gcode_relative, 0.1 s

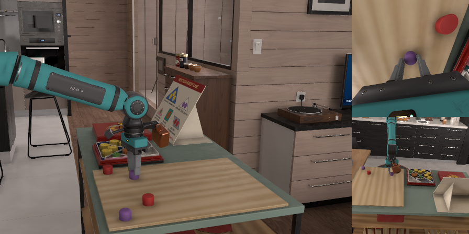R 659 177 40, 0 0 -100, -45 90 0, 33. Camera 666 -1063 512, 10 97 -23, 99 -10 1

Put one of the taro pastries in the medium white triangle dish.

G91 G1 X0.0 Y0.0 Z0.0 A0.0 B0.0 C0.0 S27.9
